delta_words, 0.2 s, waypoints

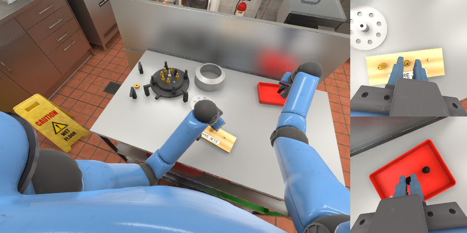R 576 624 556, 23 88 42, 87 1 -50, 11. L 178 608 333, 37 88 31, 64 0 -77, 24. Base. Camera 1606, 0 86 51, 100 0 0

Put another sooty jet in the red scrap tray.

R right 1 down 13 ccw 1 close 11 L left 2 down 21 near 2 ccw 1 B500499500
